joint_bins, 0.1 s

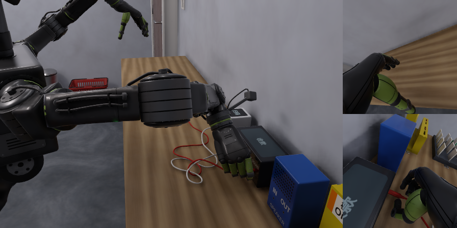R joints 111 50 -126 95 -109 97 -19, 505 -426 35, 29 -14 -95, -40 -92 1, 13, tips 17 27 107, 17 66 108, 6 43 73, -10 40 64, -22 39 57. L joints 107 52 -68 94 78 -97 40, 516 270 287, 0 0 -100, -100 0 0, 96, tips 15 12 123, 21 -106 124, 4 -106 125, -13 -107 122, -28 -104 102. Torso joints 338. Base. Camera 11 -864 512, 47 77 -43, 85 -52 0

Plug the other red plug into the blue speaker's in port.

136 134 129 142 129 135 128 38 128 128 128 128 128 128 128 128 128 128 128 128 128 128 128 128 128 128 128 128 128 128 255 128 128 128 128 128 128 128 128 128 128 128 128 128 128 128 128 128 128 128
